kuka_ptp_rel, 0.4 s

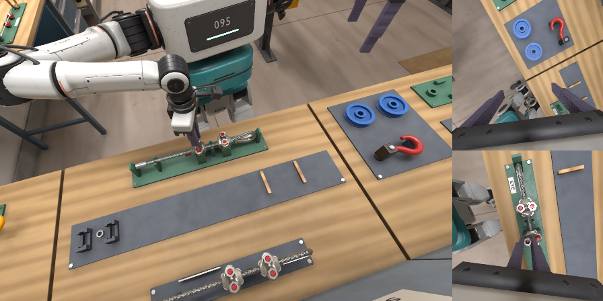R joints 118 51 -110 134 -76 80 16, 315 -184 95, -1 0 -100, 88 -47 -1, 18. L joints 144 66 -105 110 -56 115 -70, 327 327 300, 0 0 -100, 88 -47 0, 128. Torso joints 341. Base. Camera 683 -216 646, -46 16 -87, 42 91 -5

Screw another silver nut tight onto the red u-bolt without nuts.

R: PTP_REL {A1 3.76, A2 -0.68, A3 -4.20, A4 0.54, A5 0.52, A6 -2.87, A7 48.10}
R: GRIP(12.3)
L: PTP_REL {A1 -0.04, A2 0.08, A3 -0.03, A4 0.12, A5 -0.05, A6 -0.07, A7 0.02}
